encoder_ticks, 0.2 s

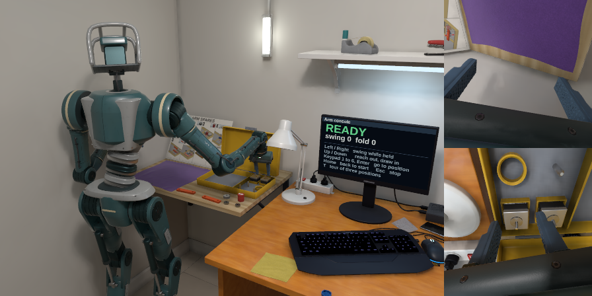R joints 17 35 13 78 31 -90 -12, 470 -521 83, 24 -5 -97, 10 99 -3, 50. L joints -2 4 -4 129 7 -92 69, 428 196 146, 56 -11 -82, -71 45 -54, 110. Torso joints 469. Base. Camera -1352 -874 813, 91 28 -31, 29 -96 -2
2242,2450,2191,2938,2396,1027,1914,50,2030,2092,2003,3513,2131,997,2833,110,469,0,0,2048

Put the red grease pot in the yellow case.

2149,2486,2195,3032,2471,992,1779,50,2030,2092,2003,3513,2131,997,2833,110,468,0,0,2048
